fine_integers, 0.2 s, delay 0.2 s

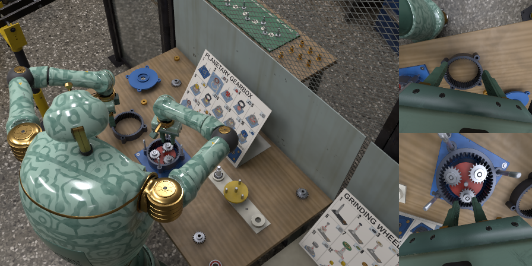R 449 -31 94, 0 0 -100, -13 99 0, 29. L 453 236 111, 0 1 -100, 80 61 0, 80. Base. Camera -438 -581 1511, 55 25 -80, 42 -91 0
44922,-3062,9438,2019,-31344,-2,2933,45340,23593,11131,-13927,-28145,-96,8045,0,0,0

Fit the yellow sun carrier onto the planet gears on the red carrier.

44100,-7107,14835,2091,-31320,54,2633,45328,23563,11148,-13927,-28145,-103,8045,1,-11,0
